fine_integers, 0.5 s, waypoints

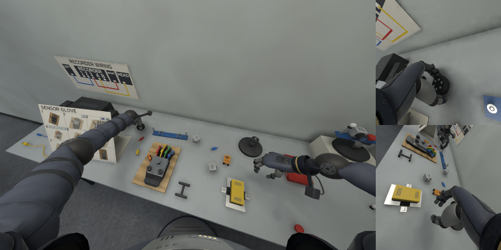R 340 -329 143, 0 0 -100, 64 77 -1, 30, tips 15 24 125, 24 70 125, 7 70 125, -10 40 66, -21 39 60. L 720 336 21, 0 0 -100, -92 -38 0, 53, tips 15 -12 124, 24 -79 126, 6 -79 126, -10 -40 66, -22 -39 59. Base. Head 0 48. Camera 129 0 689, 67 0 -74, 0 -100 0
34018,-32916,14333,-10759,-29502,83,3019,1532,2440,12455,2412,6961,12538,662,6956,12541,-993,4035,6570,-2118,3898,5976,72033,33635,2104,-26116,17409,15,5260,1515,-1170,12445,2361,-7936,12558,629,-7924,12559,-1030,-4031,6560,-2166,-3884,5937,0,0,0,-3,8362

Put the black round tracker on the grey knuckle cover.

34013,-32912,14338,-10759,-29502,82,3044,1549,2399,12457,2410,6882,12540,662,6963,12538,-1003,4033,6532,-2150,3968,5896,72027,33639,2105,-26117,17408,17,3518,1621,-3114,12242,2278,-7070,12446,627,-6942,12353,-1030,-4031,6260,-2066,-3884,5637,14,0,1,-7,8355
